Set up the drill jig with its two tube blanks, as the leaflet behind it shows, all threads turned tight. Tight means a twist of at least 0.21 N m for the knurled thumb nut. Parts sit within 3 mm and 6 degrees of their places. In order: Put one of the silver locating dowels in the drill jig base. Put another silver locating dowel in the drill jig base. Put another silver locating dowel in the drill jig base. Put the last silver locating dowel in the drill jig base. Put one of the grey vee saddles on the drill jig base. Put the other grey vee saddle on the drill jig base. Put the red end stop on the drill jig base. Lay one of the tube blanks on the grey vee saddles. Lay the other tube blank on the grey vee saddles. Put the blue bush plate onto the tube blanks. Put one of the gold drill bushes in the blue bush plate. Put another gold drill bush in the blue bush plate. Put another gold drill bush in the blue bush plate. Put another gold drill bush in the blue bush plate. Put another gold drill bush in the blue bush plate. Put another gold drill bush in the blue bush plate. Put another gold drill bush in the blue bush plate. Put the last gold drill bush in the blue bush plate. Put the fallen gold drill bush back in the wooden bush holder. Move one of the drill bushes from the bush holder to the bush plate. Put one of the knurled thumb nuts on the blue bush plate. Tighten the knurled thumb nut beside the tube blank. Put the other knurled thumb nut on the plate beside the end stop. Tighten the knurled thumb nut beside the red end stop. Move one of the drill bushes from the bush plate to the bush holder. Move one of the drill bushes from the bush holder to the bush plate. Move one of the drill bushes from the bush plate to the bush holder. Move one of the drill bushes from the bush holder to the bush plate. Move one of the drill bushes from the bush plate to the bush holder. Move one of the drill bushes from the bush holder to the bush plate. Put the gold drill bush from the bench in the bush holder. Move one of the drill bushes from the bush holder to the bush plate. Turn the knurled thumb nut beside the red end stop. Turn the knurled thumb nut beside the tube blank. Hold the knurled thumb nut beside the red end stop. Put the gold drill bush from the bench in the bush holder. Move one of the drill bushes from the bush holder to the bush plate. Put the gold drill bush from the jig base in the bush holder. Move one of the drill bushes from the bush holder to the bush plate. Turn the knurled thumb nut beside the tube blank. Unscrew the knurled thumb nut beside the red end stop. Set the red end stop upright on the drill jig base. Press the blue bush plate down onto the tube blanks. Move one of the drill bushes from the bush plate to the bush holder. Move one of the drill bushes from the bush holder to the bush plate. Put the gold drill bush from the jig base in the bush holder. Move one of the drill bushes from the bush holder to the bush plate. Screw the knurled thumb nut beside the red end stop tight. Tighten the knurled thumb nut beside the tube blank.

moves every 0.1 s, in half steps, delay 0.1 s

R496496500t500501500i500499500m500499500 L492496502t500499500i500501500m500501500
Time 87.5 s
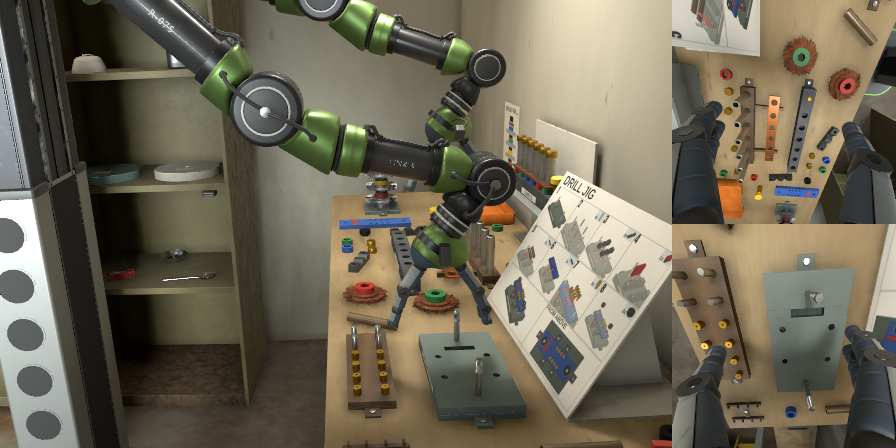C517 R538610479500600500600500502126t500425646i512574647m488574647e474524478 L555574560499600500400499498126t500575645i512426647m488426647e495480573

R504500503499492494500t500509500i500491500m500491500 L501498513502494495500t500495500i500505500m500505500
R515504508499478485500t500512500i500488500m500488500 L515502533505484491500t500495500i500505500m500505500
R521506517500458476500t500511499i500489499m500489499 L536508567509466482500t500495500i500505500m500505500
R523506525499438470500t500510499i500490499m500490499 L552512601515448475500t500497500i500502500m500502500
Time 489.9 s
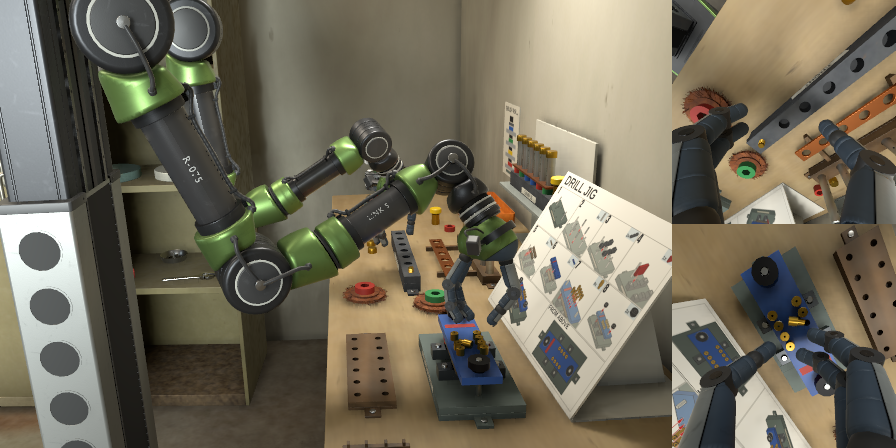C517 R553606471490597479409499541027t500483645i512534648m488520647e465582464 L530608585500600500575500566078t500548646i512453647m488453647e438588564

R497498499502502499500i500504500
R495494498502516499500i500504500
R490490498502534499500i500504499
R481486498500556500500i500504499
R474486497501572502500i500504499
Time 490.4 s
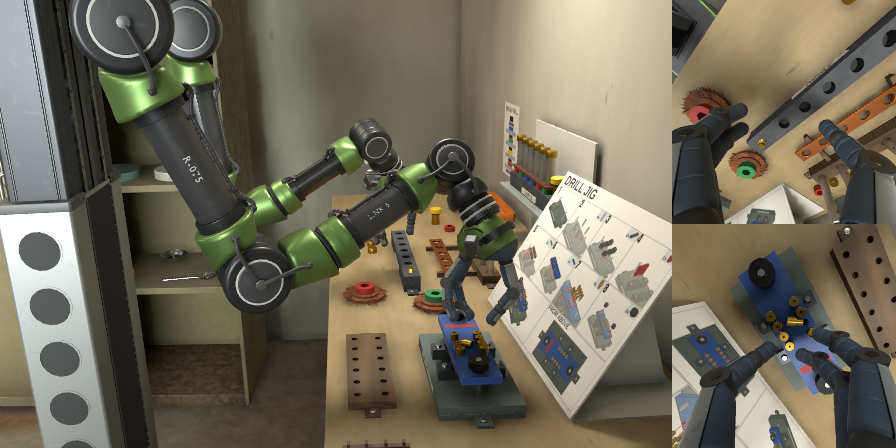C517 R552606471489597481412499547030t500483645i512540648m488520647e466582464 L530608585500600500575500566078t500548646i512453647m488453647e438588564

R476488496502580499500i500505499
R489490494503580492500
R515490489504576480500
R541490483506572466500i500501500
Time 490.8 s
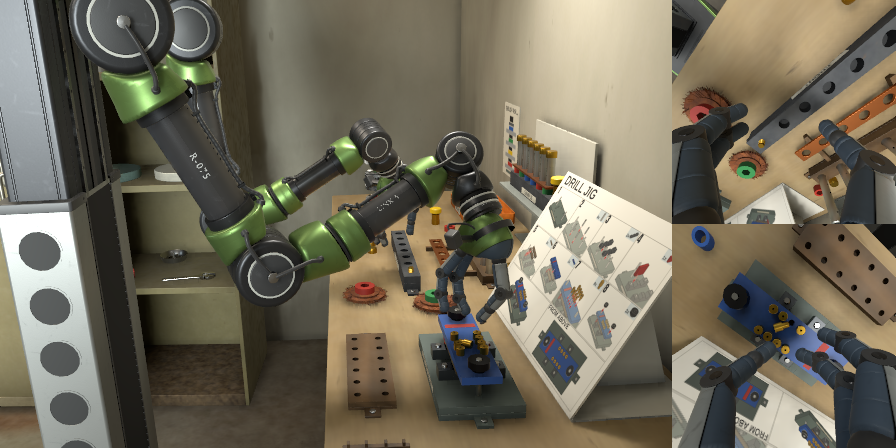C517 R549604471483598487436499577033t500483645i512545647m488520647e470580465 L530609585500600500575500566078t500548646i512453647m488453647e438588564

R561490475511572457500
R568492470516574450500
R568492470524574447500
R562494471530572446500
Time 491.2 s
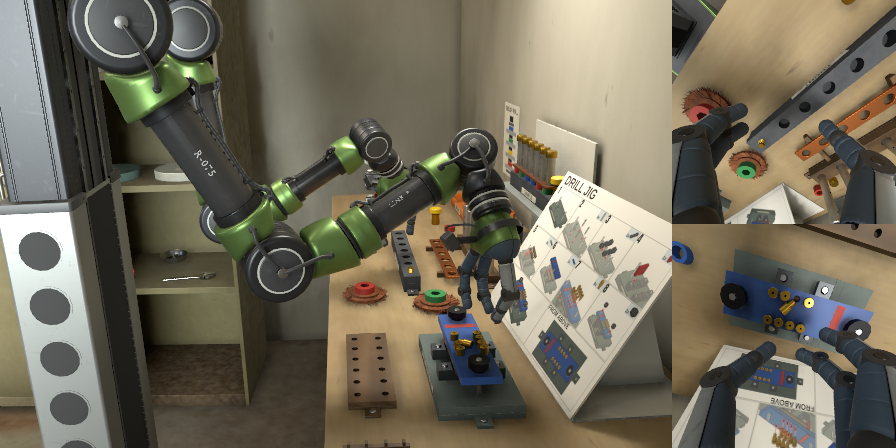C517 R557603468499600496471504596033t500483645i512546646m488520647e474578465 L530608585500600500575500566078t500548646i512453647m488453647e438588564

R554494479537570447500
R547492487543570451500
R540490496551568454500
R536486505556566458500
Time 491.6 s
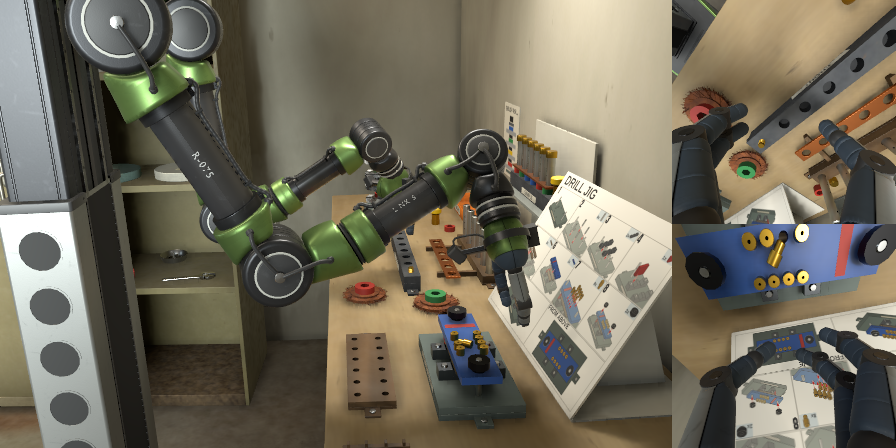C517 R567602465527596508508489599033t500483645i512546646m488520647e474579461 L530608585500600500575500566078t500548646i512453647m488453647e438588564

R528484513560564463500
R525482519563564466500
R519480522567564473500
R516480524568564479500
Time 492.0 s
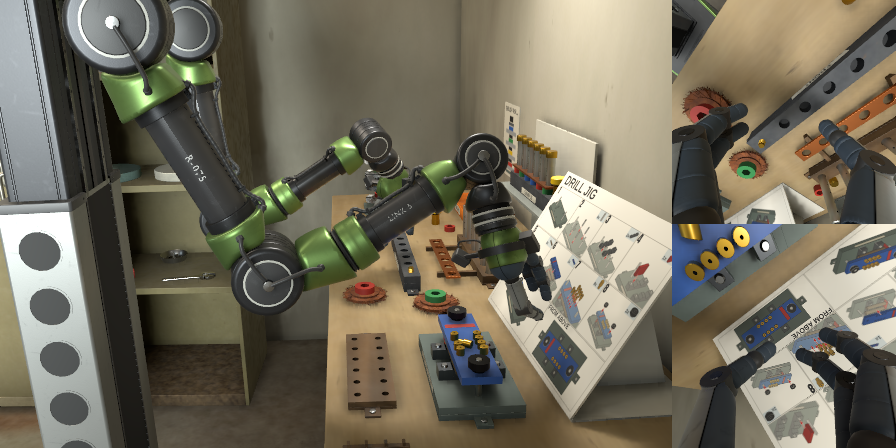C517 R572600466549585520532461586033t500483645i512546646m488520647e471580458 L530608585500600500575500566078t500548646i512453647m488453647e438588564

R513480523570564489500
R514482524571564495500
R513484523572564503500
R510486522570564509500
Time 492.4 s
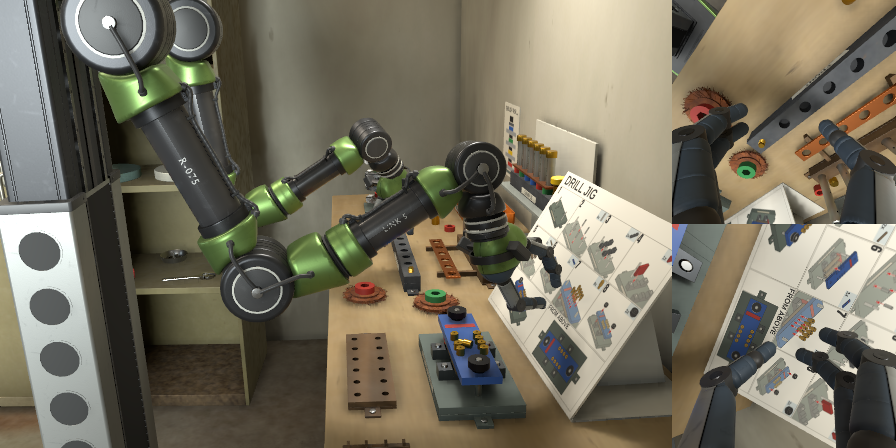C517 R576597471568568528552429547033t500483645i512546646m488520647e468581456 L530608585500600500575500566078t500548646i512453647m488453647e438588564

R503486521569564516500
R495488518568564521500
R486492513566564527500
R480496509564564532500
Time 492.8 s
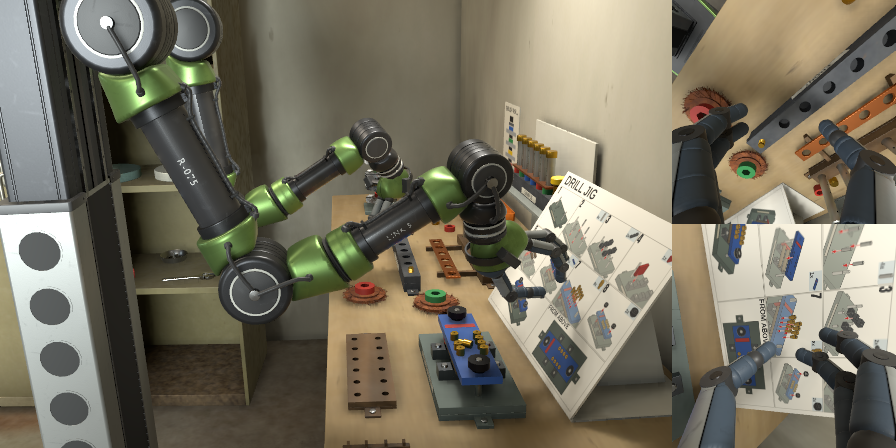C517 R577595474574562527564424498033t500483645i512546646m488520647e468581455 L530608585500600500575500566078t500548646i512453647m488453647e438588564

R473500504560564538500
R467502500558564543500
R457508494552566549500
R448514487544566552500
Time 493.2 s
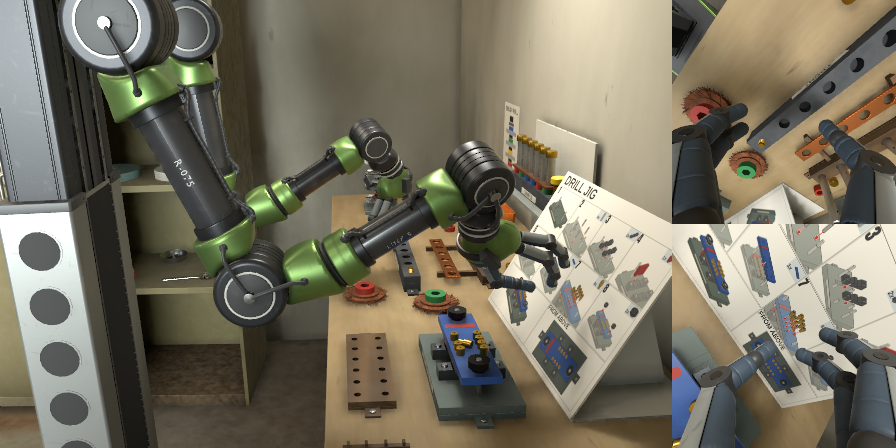C517 R574595475571566523568444453033t500483645i512546646m488520647e467582453 L530608585500600500575500566078t500548646i512453647m488453647e438588564

R436522482535568556500
R428530479527568558500
R424536474517570559500
R421540473508568558500
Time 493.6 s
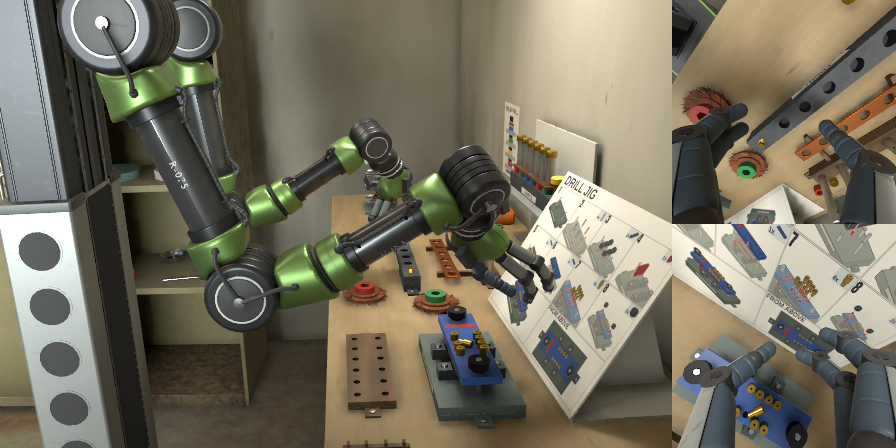C517 R565598473557581516556476421033t500483645i512546646m488520647e464583452 L530608585500600500575500566078t500548646i512453647m488453647e438588564

R426540475501562553500
R432536479494554545500
R446530484492544535500
R459526488491534524500
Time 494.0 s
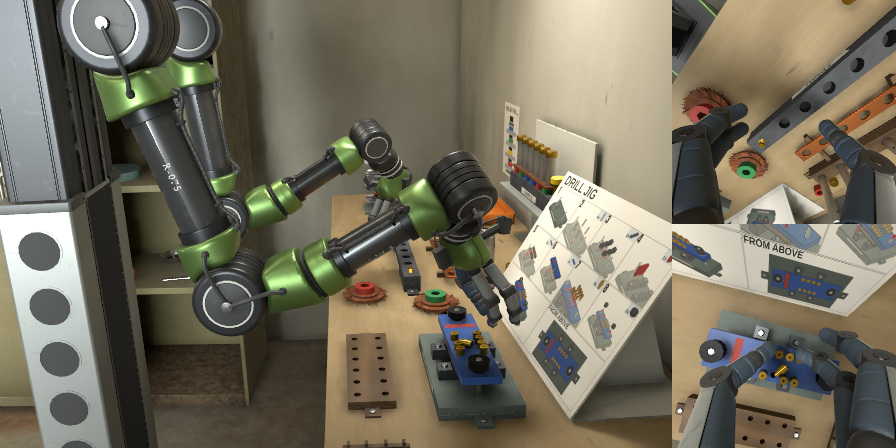C517 R554604469535594503531491405033t500483645i512546646m488520647e460584452 L530608585500600500575500566078t500548646i512453647m488453647e438588564

R474516492493522514500
hold
R493502499499504503500
hold
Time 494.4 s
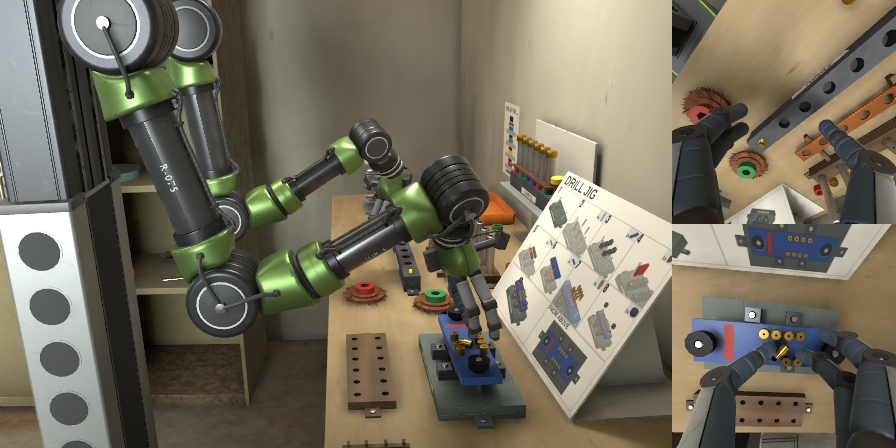C517 R548608467525597494517490402033t500483645i512546646m488520647e458585453 L530608585500600500575500566078t500548646i512453647m488453647e438588564

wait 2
R497508499
R497518499500498500500
R497522499
R500522500
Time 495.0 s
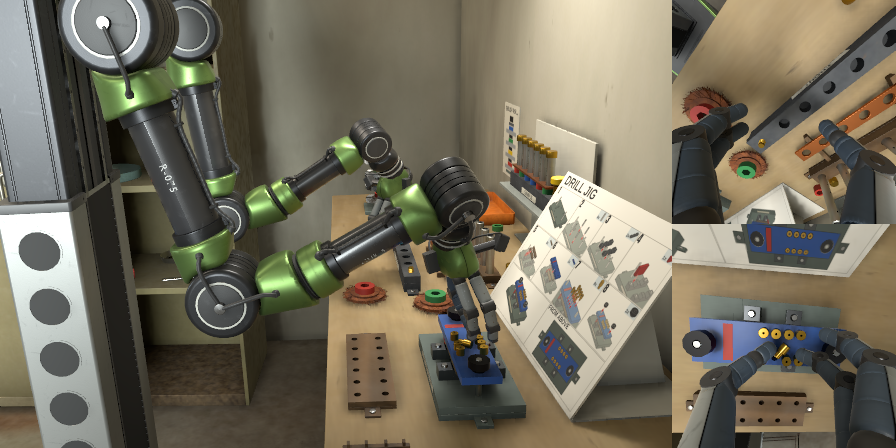C517 R548609467524597495517490402033t500483645i512546646m488520647e458585453 L530608585500600500575500566078t500548646i512453647m488453647e438588564

R500520500
R498518501
hold
hold
